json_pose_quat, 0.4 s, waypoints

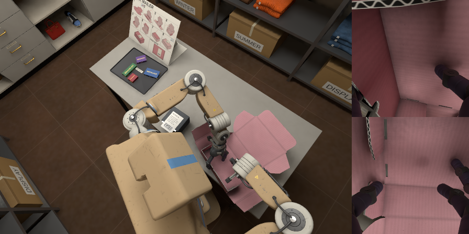R 350 -61 85, 14 4 -99, -10 99 3, 78, tips 0 -48 146, 0 47 147. L 285 29 29, -20 -35 -91, 97 4 -23, 74, tips 0 43 146, 0 -47 147. Base. Camera 85 -104 1125, 11 40 -91, 88 -46 -9
{"right": {"position": [0.350, -0.061, 0.085], "rotation": [0.072, -0.050, 0.996, 0.018], "gripper": 0.078, "thumb": [0.000, -0.048, 0.146], "index": [0.000, 0.047, 0.147]}, "left": {"position": [0.285, 0.029, 0.029], "rotation": [0.046, 0.663, 0.720, -0.203], "gripper": 0.074, "thumb": [0.000, 0.043, 0.146], "index": [0.000, -0.047, 0.147]}, "base": [0.000, 0.000, 0.000]}

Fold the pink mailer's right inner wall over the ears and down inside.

{"right": {"position": [0.355, -0.096, 0.136], "rotation": [0.069, -0.174, 0.979, 0.084], "gripper": 0.079, "index": [0.000, 0.048, 0.147]}, "left": {"position": [0.284, 0.029, 0.019], "rotation": [0.032, 0.660, 0.720, -0.212], "gripper": 0.078, "thumb": [0.000, 0.056, 0.147], "index": [0.000, -0.039, 0.147]}}
